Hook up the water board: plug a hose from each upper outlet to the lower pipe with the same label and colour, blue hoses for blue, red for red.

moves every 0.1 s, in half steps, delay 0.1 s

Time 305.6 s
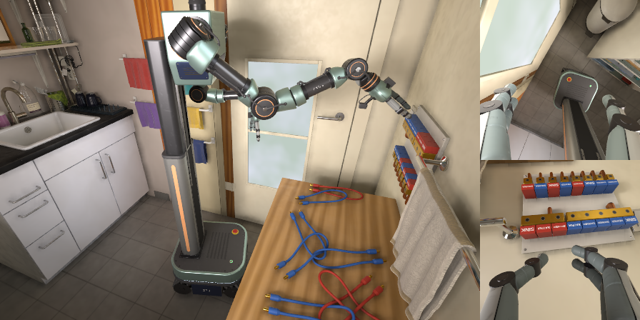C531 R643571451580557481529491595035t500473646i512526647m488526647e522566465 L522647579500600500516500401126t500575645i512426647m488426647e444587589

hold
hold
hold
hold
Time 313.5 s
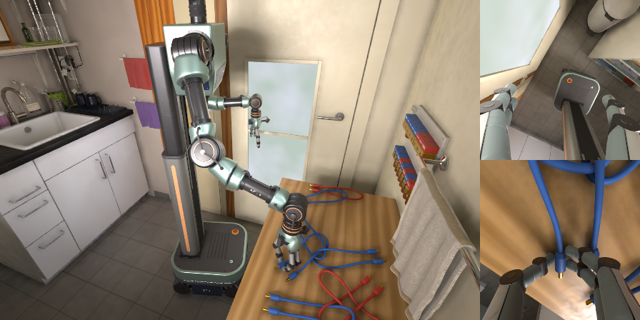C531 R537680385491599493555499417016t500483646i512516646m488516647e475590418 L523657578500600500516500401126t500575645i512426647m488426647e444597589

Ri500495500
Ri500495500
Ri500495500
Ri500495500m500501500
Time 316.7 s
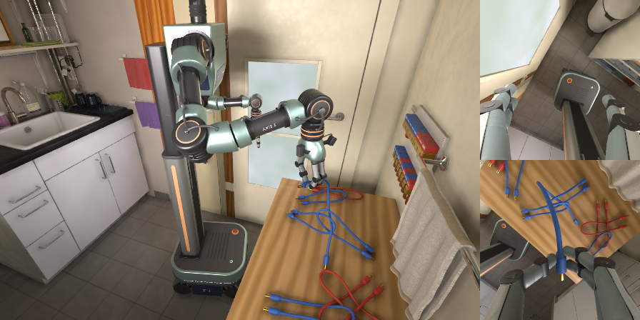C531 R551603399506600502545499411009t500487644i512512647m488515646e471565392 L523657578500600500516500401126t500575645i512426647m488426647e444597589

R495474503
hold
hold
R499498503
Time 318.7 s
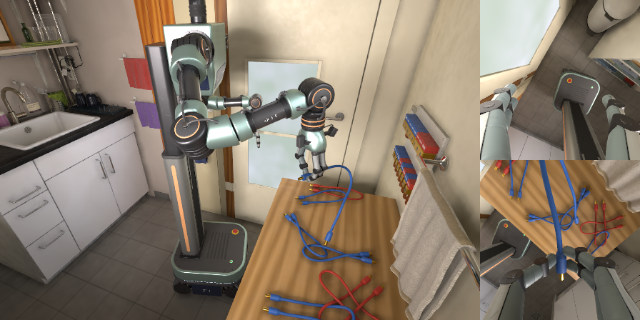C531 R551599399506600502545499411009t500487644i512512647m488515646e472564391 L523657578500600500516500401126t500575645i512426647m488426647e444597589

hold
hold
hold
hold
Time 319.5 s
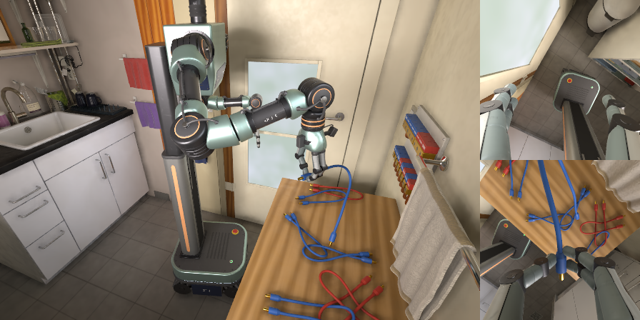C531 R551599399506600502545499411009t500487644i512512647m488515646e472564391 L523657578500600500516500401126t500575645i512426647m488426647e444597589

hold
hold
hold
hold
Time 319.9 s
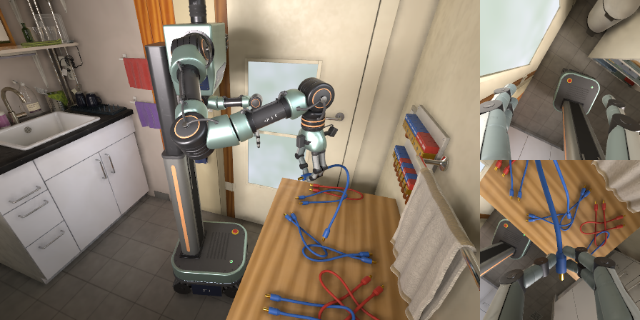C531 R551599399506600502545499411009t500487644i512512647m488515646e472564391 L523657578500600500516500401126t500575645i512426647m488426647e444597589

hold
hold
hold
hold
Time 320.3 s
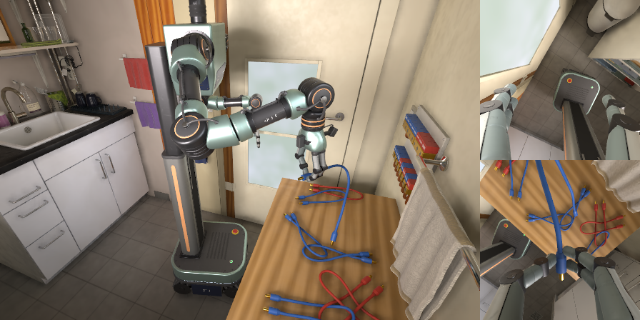C531 R551599399506600502545499411009t500487644i512512647m488515646e472564391 L523657578500600500516500401126t500575645i512426647m488426647e444597589

hold
hold
hold
hold
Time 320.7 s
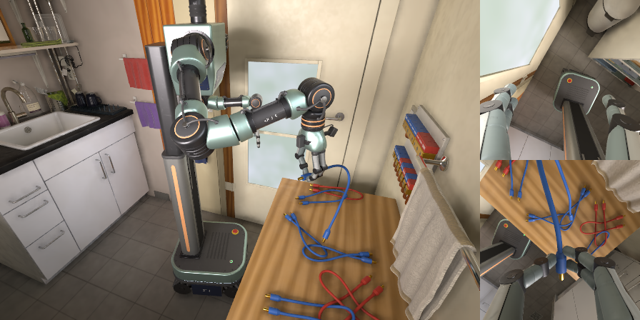C531 R551599399506600502545499411009t500487644i512512647m488515646e472564391 L523657578500600500516500401126t500575645i512426647m488426647e444597589

hold
hold
hold
hold
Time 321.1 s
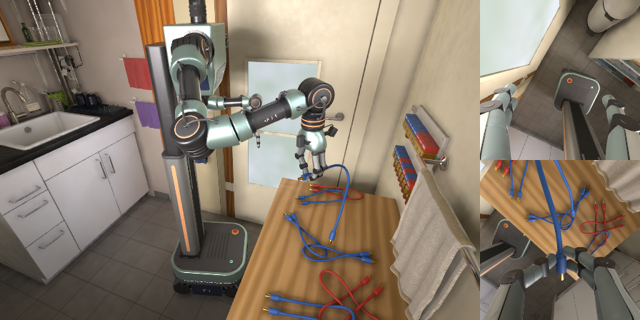C531 R551599399506600502545499411009t500487644i512512647m488515646e472564391 L523657578500600500516500401126t500575645i512426647m488426647e444597589

hold
hold
hold
hold
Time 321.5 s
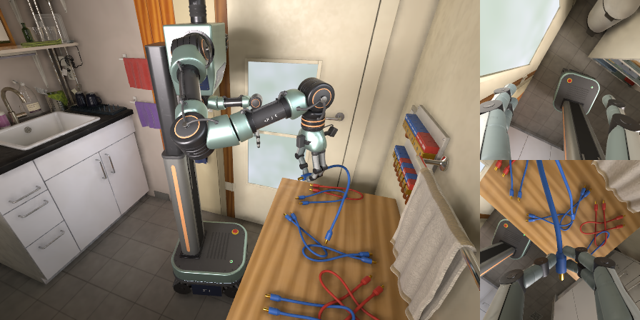C531 R551599399506600502545499411009t500487644i512512647m488515646e472564391 L523657578500600500516500401126t500575645i512426647m488426647e444597589

hold
hold
hold
hold
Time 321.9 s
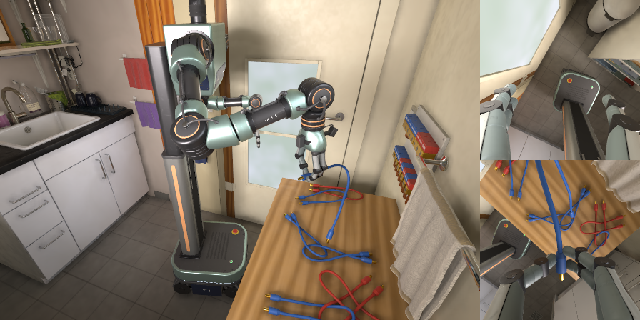C531 R551599399506600502545499411009t500487644i512512647m488515646e472564391 L523657578500600500516500401126t500575645i512426647m488426647e444597589

hold
hold
hold
hold
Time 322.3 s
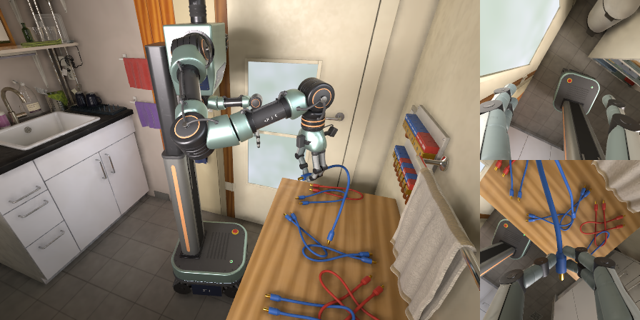C531 R551599399506600502545499411009t500487644i512512647m488515646e472564391 L523657578500600500516500401126t500575645i512426647m488426647e444597589

hold
hold
hold
hold
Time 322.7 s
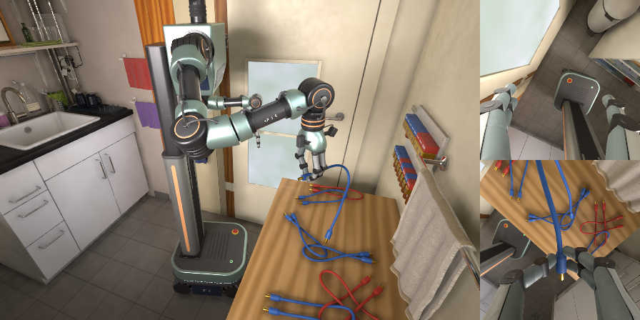C531 R551599399506600502545499411009t500487644i512512647m488515646e472564391 L523657578500600500516500401126t500575645i512426647m488426647e444597589

hold
hold
hold
hold
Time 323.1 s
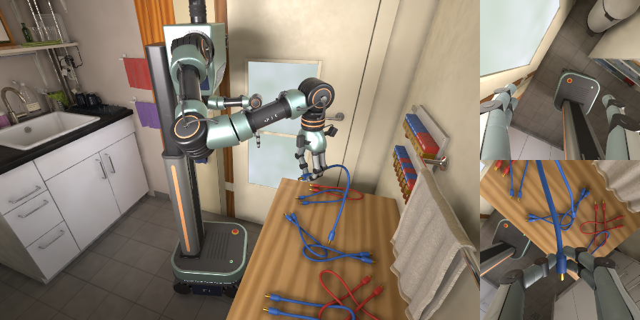C531 R551599399506600502545499411009t500487644i512512647m488515646e472564391 L523657578500600500516500401126t500575645i512426647m488426647e444597589

hold
hold
hold
hold
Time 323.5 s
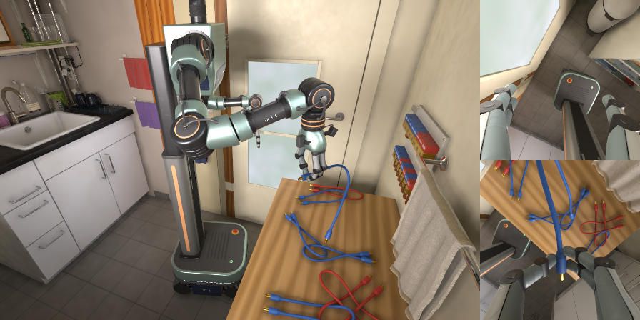C531 R551599399506600502545499411009t500487644i512512647m488515646e472564391 L523657578500600500516500401126t500575645i512426647m488426647e444597589

hold
hold
hold
hold
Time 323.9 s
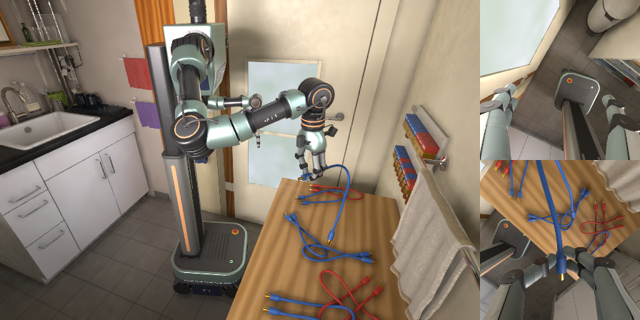C531 R551599399506600502545499411009t500487644i512512647m488515646e472564391 L523657578500600500516500401126t500575645i512426647m488426647e444597589

hold
hold
hold
hold
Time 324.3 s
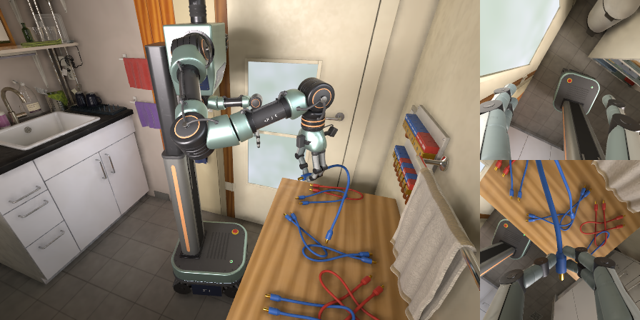C531 R551599399506600502545499411009t500487644i512512647m488515646e472564391 L523657578500600500516500401126t500575645i512426647m488426647e444597589

R486512497498500504500
R478526490498500508500
R473528486498500508500
R479520489497498507500
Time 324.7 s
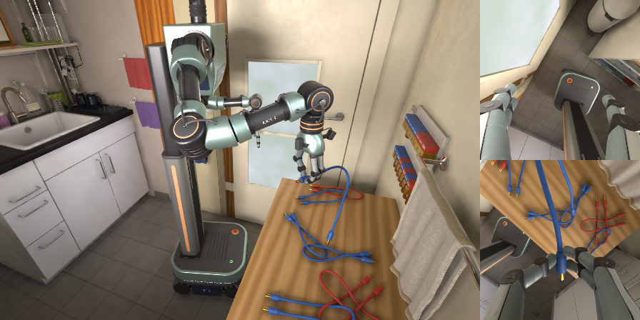C531 R549601398503600501545499411009t500487644i512512647m488515646e470564391 L523657578500600500516500401126t500575645i512426647m488426647e444597589

R485510495t500527484i500476488m500478490
Rt500523488i500480490m500482492
hold
hold
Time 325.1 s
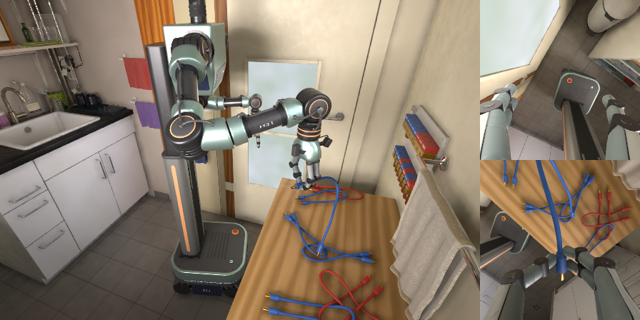C531 R546605396500600500546500411010t500487644i512512647m488515646e469563391 L523657578500600500516500401126t500575645i512426647m488426647e444597589

hold
hold
R495498503
hold
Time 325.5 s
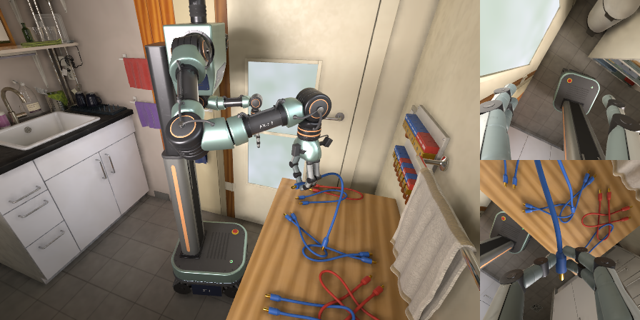C531 R546604396500600500546500411010t500487644i512512647m488515646e468563391 L523657578500600500516500401126t500575645i512426647m488426647e444597589

hold
hold
hold
hold
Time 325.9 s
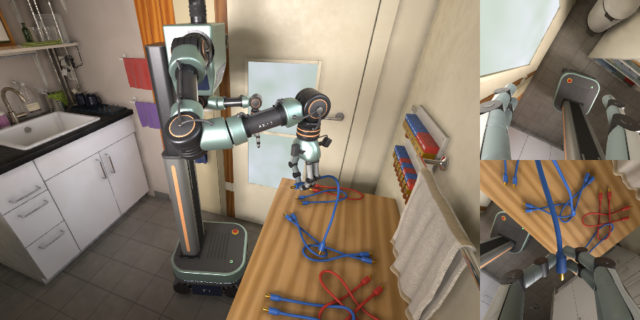C531 R546605396500600500546500411010t500487644i512512647m488515646e468563391 L523657578500600500516500401126t500575645i512426647m488426647e444597589

hold
hold
hold
hold
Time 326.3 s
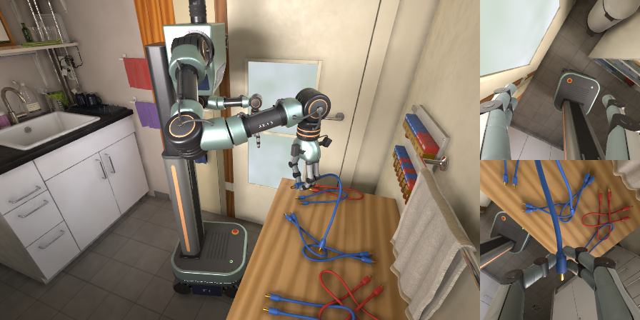C531 R546605396500600500546500411010t500487644i512512647m488515646e468563391 L523657578500600500516500401126t500575645i512426647m488426647e444597589

B501499506
B502497516
B503495530
B504493542
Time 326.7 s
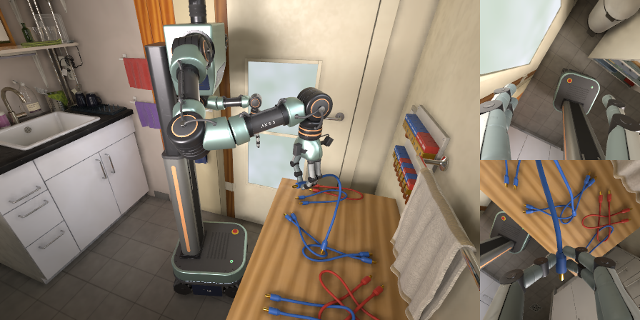C531 R548604398500600500548500412010t500487644i512512647m488515646e471563391 L522657579500600500518500402126t500575645i512426647m488426647e443597588

Rt500525486i500478489m500480491 B506491555
Rt500528484i500475488m500477490 B507489562
Rt500531481i500473486m500475488 B508488570
Rt500532480i500472485m500474487 B509487576
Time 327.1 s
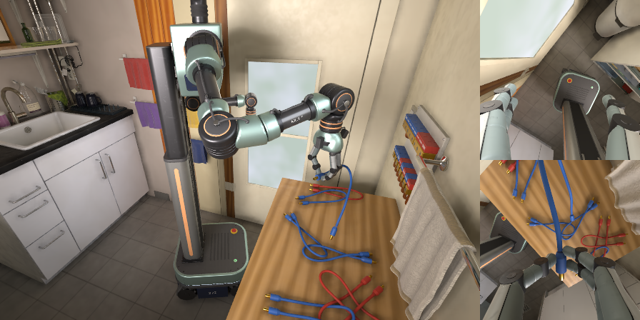C531 R571605412500600500562500422009t500487644i512512647m488515646e499563393 L513657586500600500535500406126t500575645i512426647m488426647e433597580

Ri500472484 B510486579
B510486581
B509487578
B508488575
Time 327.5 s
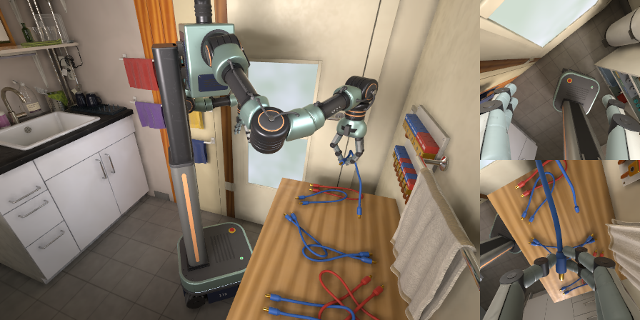C531 R593605433500600500577500436009t500487644i512512647m488515646e524563399 L502657593500600500553500415126t500575645i512426647m488426647e425597572

B508488570
B507489561
B506491552
B504493541
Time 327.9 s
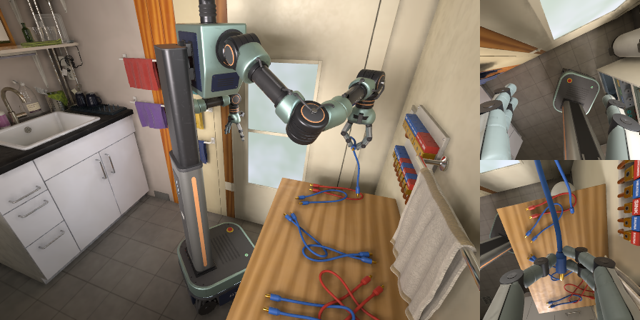C531 R611605459500600500588500452009t500487644i512512647m488515646e550563411 L490657597500600500569500427126t500575645i512426647m488426647e418597561

R497496499 B503496528
B502498514
hold
hold
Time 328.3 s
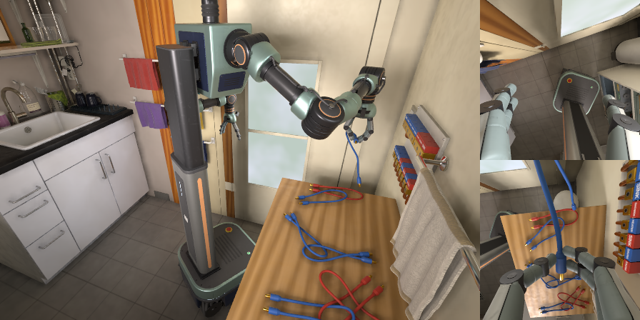C531 R617604471500600500592500461009t500487644i512512647m488515646e560563418 L484657598500600500575500434126t500575645i512426647m488426647e416597556

hold
hold
hold
hold
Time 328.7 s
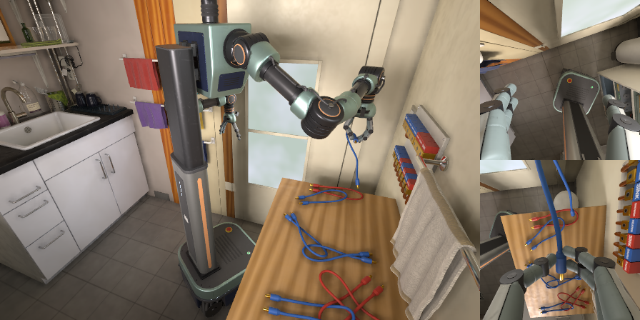C531 R617604471500600500592500460009t500487644i512512647m488515646e560563418 L484657598500600500575500434126t500575645i512426647m488426647e416597556

hold
hold
hold
hold
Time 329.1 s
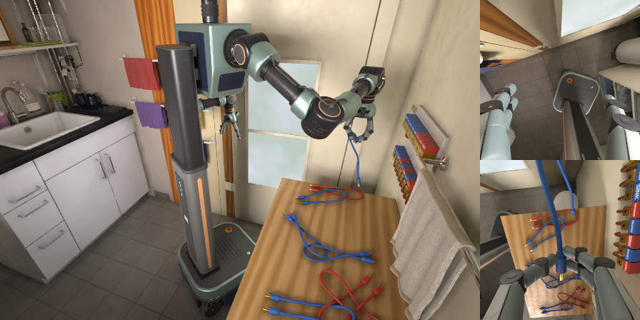C531 R617604471500600500592500460009t500487644i512512647m488515646e560563418 L484657598500600500575500434126t500575645i512426647m488426647e416597556

hold
hold
hold
hold
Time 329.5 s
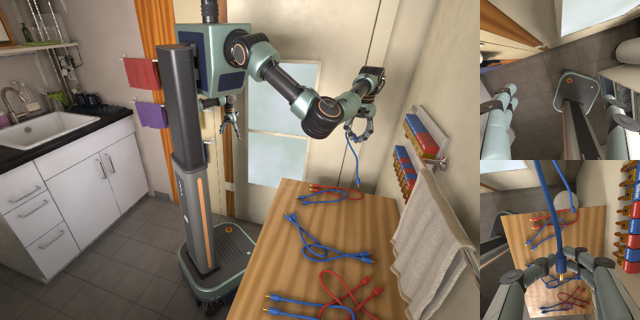C531 R617604471500600500592500460009t500487644i512512647m488515646e560563418 L484657598500600500575500434126t500575645i512426647m488426647e416597556

R497500499 L497502499
R497508499e500512500 L497510499e500512500
R496522500e501526502 L497524499e500526500
R497534502e501540502 L498536501e501540502
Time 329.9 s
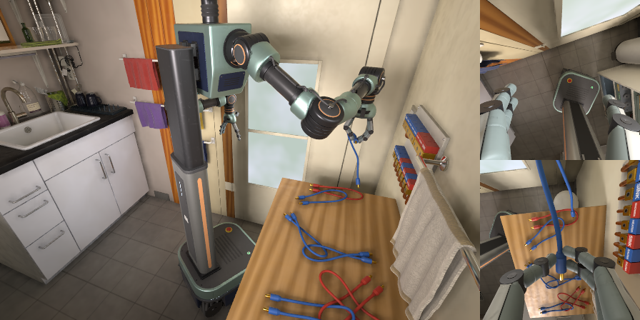C531 R617605471500600500592500460009t500487644i512512647m488515646e560564418 L484658598500600500575500434126t500575645i512426647m488426647e416598556

R498544501e498546501 L498546501e501544502
R498554501e497550502 L498556501e500546500
R497550499e498548501 L497550499e500544500
R497544499e498546501 L497546499e500544500
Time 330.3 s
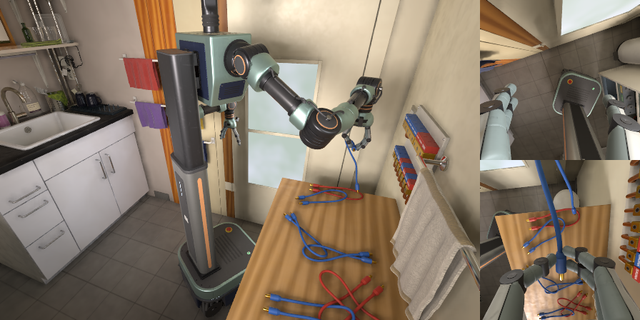C531 R617615471500600500592500460009t500487644i512512647m488515646e560573418 L484668598500600500575500434126t500575645i512426647m488426647e417607556

R497542499t500528483i500475487m500476489e500544500 L497544499e500544500
R496538500t500523488i500479490m500481492e500542500 L498542501e500544500
R497536502e500542500 L498540501e501544502
R498538501e500544500 L498540501e498544501
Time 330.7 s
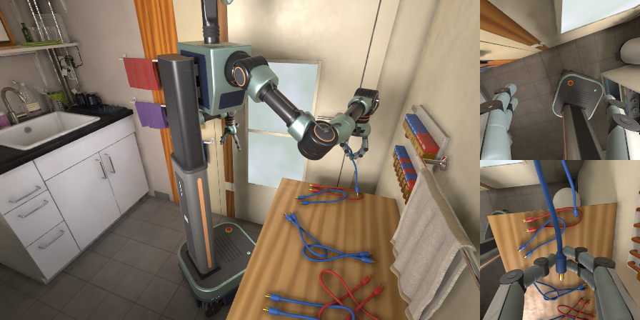C531 R617625471500600500592500460009t500487644i512512647m488515646e560582418 L484677598500600500575500434126t500575645i512426647m488426647e417616556

R498540501e500542500 L497540502e498544501
R497542499e500544500 L497544499e500544500
R497542499e500544500 L497544499e500544500
R497540499e500544500 L497542499e500544500
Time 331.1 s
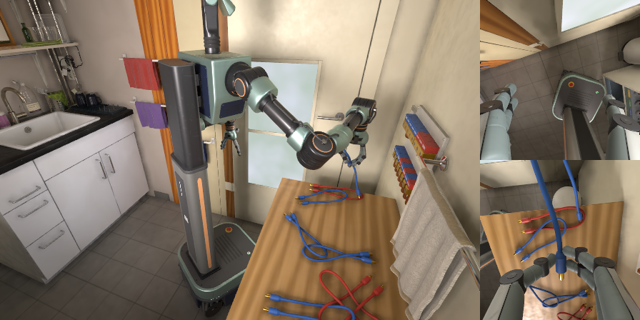C531 R617635471500600500592500460010t500487644i512512647m488515646e560593418 L484687598500600500575500434126t500575645i512426647m488426647e417627556

R497540499e500544500 L498542501e500544500
R498538501e500542500 L498540501e500544500
R497534502e502540499 L498536501e501544502
R496520500e503528498 L498522501e499534503
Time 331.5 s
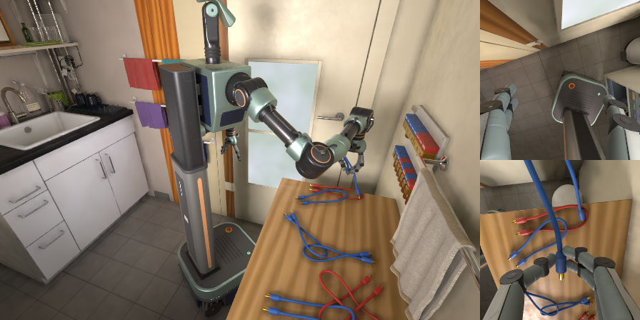C531 R617643471500600500592500460010t500487644i512512647m488515646e560600418 L484695598500600500575500434126t500575645i512426647m488426647e417634556

R497506499 Le500518500
hold
hold
hold
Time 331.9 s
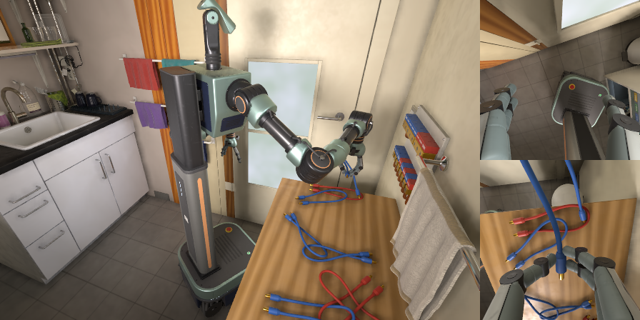C531 R617645471501600500592499460010t500487644i512512647m488515646e560604418 L484698598500600500575500434126t500575645i512426647m488426647e416638556

hold
hold
hold
R498472501502488499500
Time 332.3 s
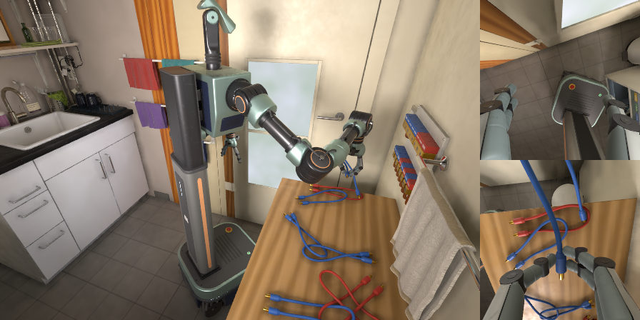C531 R617645471500600500592500460010t500487644i512512647m488515646e560604418 L484698598500600500575500434126t500575645i512426647m488426647e416638556

R500444500503474498500
R503414501505460497500
R505400504507450496500
R508396509509442492500
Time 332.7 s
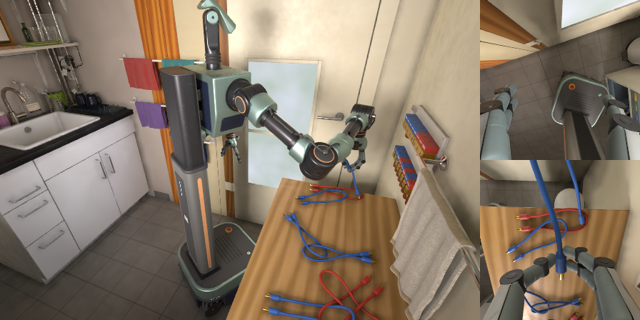C531 R617636471501600502597499476010t500487644i512512647m488515646e563597415 L484698598500600500575500434126t500575645i512426647m488426647e416638556

R512398512512438488500t500526485i500477488m500478490
R519410517514440485500t500529482i500474486m500476488
R529418518517442481500t500532479i500472484m500473487
R538426521520442479500
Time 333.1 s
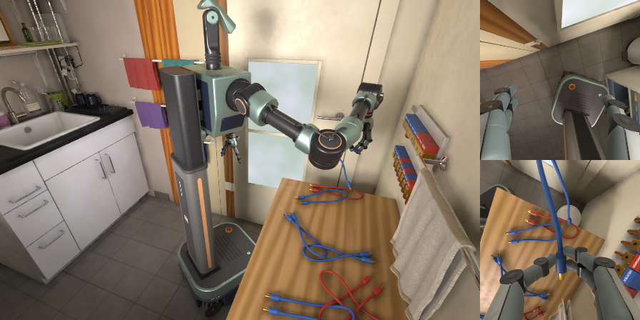C531 R621615474506599511598492518009t500487644i512512647m488515646e566586413 L484698598500600500575500434126t500575645i512426647m488426647e416638556

R546434522522444478500t500532480
R547448524522444478500
R545460525522444478500
R540472525518444475500
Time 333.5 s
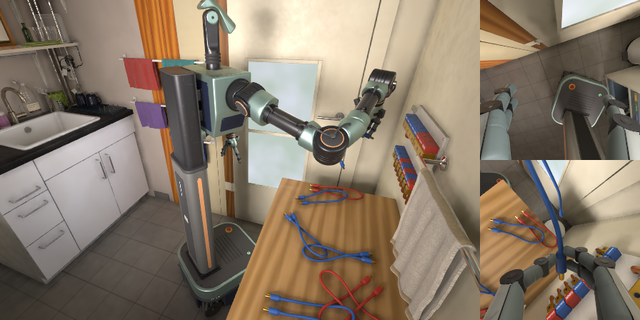C531 R631601479513594532578470555009t500488644i512512647m488515646e570586418 L484698598500600500575500434126t500575645i512426647m488426647e416638556

R543478521516444472500
R557482513512448470500
R572488504510454471500
R572498497506468478500
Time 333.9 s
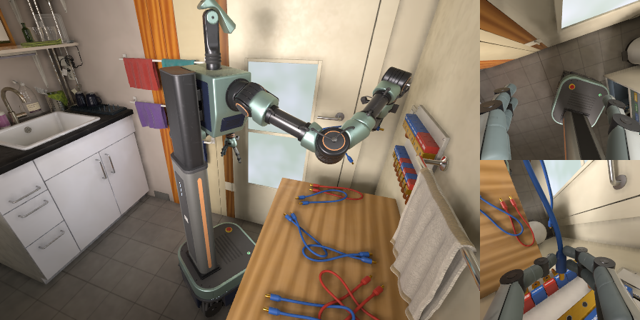C531 R642597483515587547544451575009t500488644i512512647m488515646e575590426 L484698598500600500575500434126t500575645i512426647m488426647e416638556

R565508492503480486500
R546510491500490496500
R528510493499494498500
R511504498
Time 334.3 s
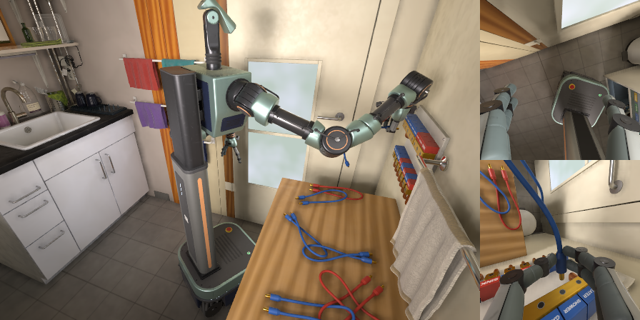C531 R655599481515584551530447579009t500488644i512512647m488515646e580590435 L484698598500600500575500434126t500575645i512426647m488426647e416638556

R500500500t500527484i500475487m500477489
Rt500522488i500479490m500481492
hold
Rt500523488
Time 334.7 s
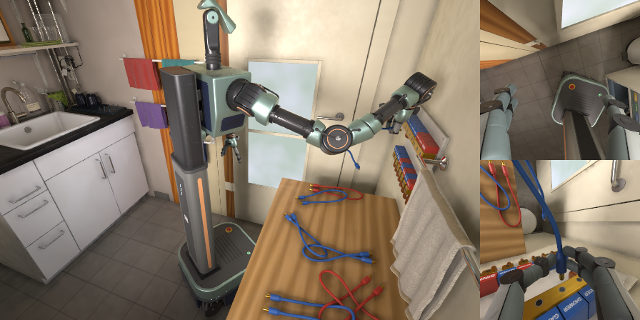C531 R656599481515585551529447580009t500487644i512512647m488515646e581590437 L484698598500600500575500434126t500575645i512426647m488426647e416638556

hold
hold
hold
hold
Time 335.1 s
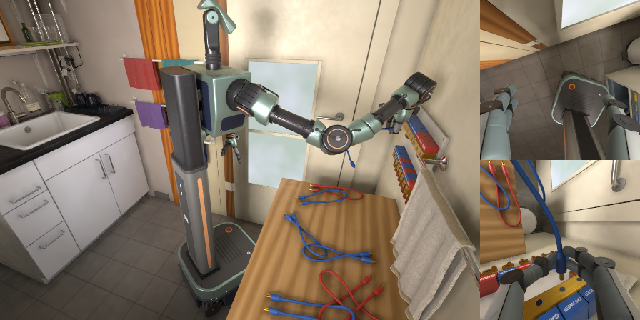C531 R656600481515585551529447580010t500487644i512512647m488515646e581590437 L484698598500600500575500434126t500575645i512426647m488426647e416638556

hold
hold
hold
hold
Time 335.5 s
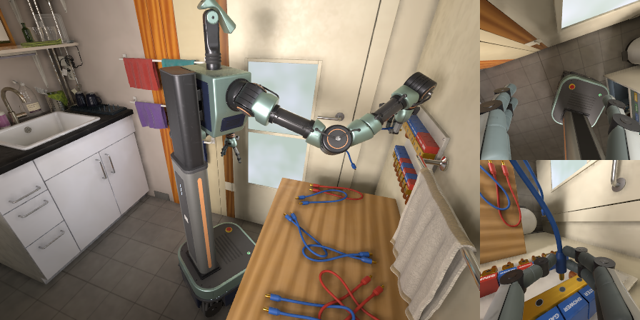C531 R656600481515585551529447580010t500487644i512512647m488515646e581590437 L484698598500600500575500434126t500575645i512426647m488426647e416638556

hold
hold
hold
hold
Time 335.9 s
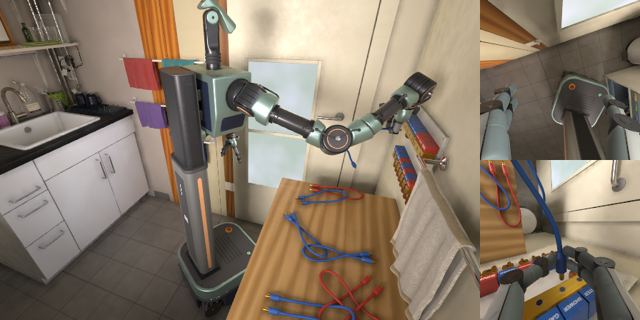C531 R656600481515585551529447580010t500487644i512512647m488515646e581590437 L484698598500600500575500434126t500575645i512426647m488426647e416638556

R505496497501500502500
R513496495500500504500
R519496493
R518496494499502503500
